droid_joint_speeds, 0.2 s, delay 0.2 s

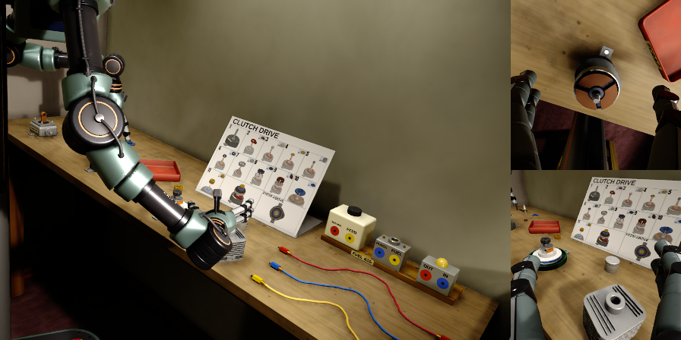R joints -4 32 50 -50 84 135, 406 -322 138, 49 87 -7, 87 -48 14, 126, tips 0 -75 146, 12 74 147, -12 74 147. L joints -32 25 128 21 -93 147, 251 302 127, 0 0 -100, 67 -74 0, 126, tips 0 76 145, 12 -74 147, -12 -74 147. Torso joints 945. Base. Camera -49 -1214 599, 49 81 -33, 87 -46 17

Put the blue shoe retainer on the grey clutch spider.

[0.01, 0.00, -0.01, 0.00, 0.00, 0.00, 0.00, 0.000, 0.000, 0.000, 0.000, 0.000, 0.000, 0.000, 0.000, 0.000, -0.07, 0.72, -0.15, 0.27, 0.60, 0.33, 0.15, 0.000, -0.019, 0.000, 0.000, 0.025, 0.002, 0.000, 0.025, 0.002, 0.000, 0.000, 0.000, 0.00]
